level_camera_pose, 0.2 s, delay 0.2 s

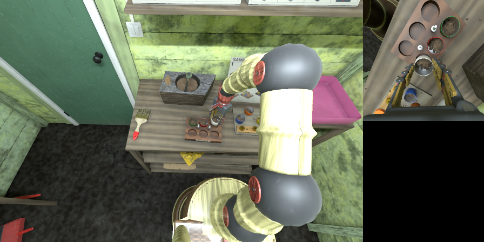R 216 820 493, -1 100 0, -56 -1 83, 53. Base. Head 2 60. Camera 1719, 0 86 50, 100 0 0
R554705373499600500444499583053 B500500500 E500500

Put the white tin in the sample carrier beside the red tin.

R554707373499600500444500583040
